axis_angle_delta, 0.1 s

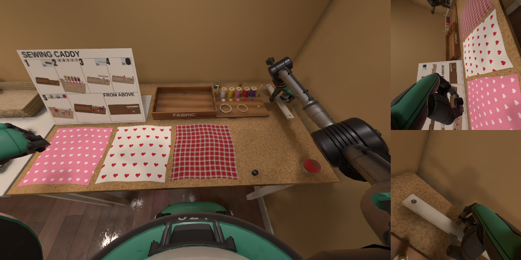R 612 -446 828, 0 0 -100, 6 -100 0, 12, tips 18 28 106, 18 65 108, 6 45 63, -10 43 56, -22 42 51. L 308 433 964, 46 33 -82, -58 81 0, 6, tips 15 -33 124, 15 -62 125, 7 -45 65, -10 -42 58, -22 -41 53. Base. Camera 126 -3 1295, 57 -2 -82, -4 -100 0

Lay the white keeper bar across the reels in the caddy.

right position: 0.0 0.0 2.0; rotation: 0.55 0.80 -0.23 0.1; gripper: 0.0; thumb: 0.0 0.4 -0.2; index: 0.1 -0.6 -0.3; middle: 0.0 0.0 0.0; ring: 0.0 0.0 0.0; little: 0.0 0.0 0.0
left position: 0.0 0.0 0.0; gripper: 0.0; thumb: 0.1 -0.6 -0.2; index: 0.0 0.7 -0.1; middle: 0.0 0.0 0.0; little: 0.0 0.0 0.0
base: 0.0 0.0 0.0
